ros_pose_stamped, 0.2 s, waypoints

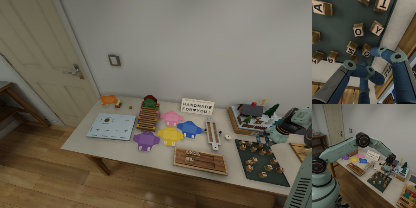R 512 -346 62, 0 0 -100, 96 -29 0, 34, tips 0 29 102, 20 12 146, -20 11 146. Base. Head 11 44. Camera 52 225 737, 70 14 -70, 19 -98 0
pose: {position: {x: 0.5116, y: -0.3464, z: 0.0615}, orientation: {x: 0.803, y: 0.596, z: 0.000, w: 0.002}}
gripper: {position: 0.0336}
thumb: {thumb_x: 0.0000, thumb_y: 0.0288, thumb_z: 0.1018}
index: {index_x: 0.0199, index_y: 0.0115, index_z: 0.1463}
middle: {middle_x: -0.0195, middle_y: 0.0112, middle_z: 0.1465}
base: {forward: 0.0000, left: 0.0000, turn_left: 0.000}
head: {pan: 0.191, tilt: 0.776}

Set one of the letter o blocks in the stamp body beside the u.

pose: {position: {x: 0.5114, y: -0.3454, z: 0.0565}, orientation: {x: 0.805, y: 0.593, z: 0.000, w: 0.002}}
gripper: {position: 0.0342}
index: {index_x: 0.0200, index_y: 0.0116, index_z: 0.1463}
middle: {middle_x: -0.0196, middle_y: 0.0112, middle_z: 0.1464}
base: {forward: -0.0001, left: -0.0001, turn_left: 0.000}
